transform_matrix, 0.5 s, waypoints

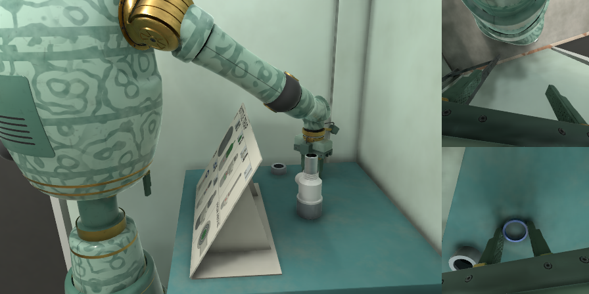R 505 -405 14, 0 0 -100, -30 -95 0, 39. L 203 77 -4, 0 -1 -100, 0 100 -1, 110. Base. Camera -561 -718 537, 80 48 -36, 50 -86 -4
right matrix: 0.954 -0.300 0.002 0.505 -0.300 -0.954 0.004 -0.405 0.001 -0.005 -1.000 0.014; gripper: 0.039
left matrix: -1.000 -0.001 0.000 0.203 -0.001 1.000 -0.006 0.077 0.000 -0.006 -1.000 -0.004; gripper: 0.110
base: 0.000 0.000 0.000

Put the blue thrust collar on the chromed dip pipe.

right matrix: 0.999 0.052 -0.001 0.471 0.052 -0.999 -0.002 -0.415 -0.001 0.002 -1.000 0.112; gripper: 0.029
